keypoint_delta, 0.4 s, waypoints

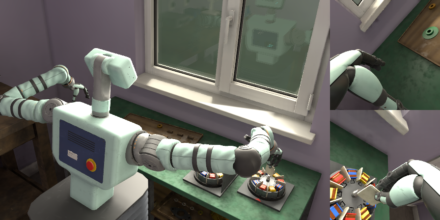R 452 869 1098, 0 100 0, 90 0 44, 0, tips 13 34 104, 20 44 105, 6 45 105. L -429 812 1550, 0 100 0, -58 0 -82, 81, tips 13 10 103, 18 -89 104, 3 -90 105. Base. Camera 1782, 1 49 87, 100 -1 0

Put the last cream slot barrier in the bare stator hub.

R528528468500501500500501498t503513495i498493496m499494497 L500500500 B500500500
